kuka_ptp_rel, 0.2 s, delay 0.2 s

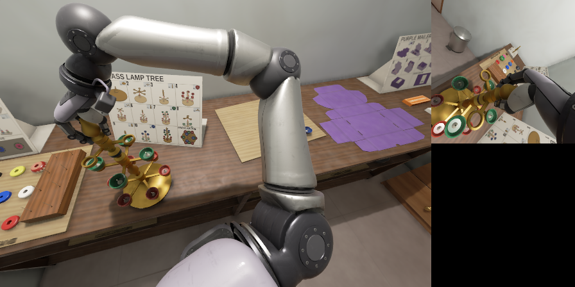R joints 125 28 87 95 -53 -64 -9, 422 84 305, 0 0 -100, 24 97 0, 19, tips 5 24 103, 20 55 105, 6 57 105, -8 35 47. Torso joints 693. Base. Head -31 54. Camera 113 -39 557, 51 -30 -81, -51 -86 0

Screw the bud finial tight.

PTP_REL {A1 -1.00, A2 -0.07, A3 0.82, A4 -0.72, A5 1.32, A6 -0.90, A7 -3.62}
GRIP(4.9)
SET_thumb({thumb_x 1.3, thumb_y 0.2, thumb_z -0.3})
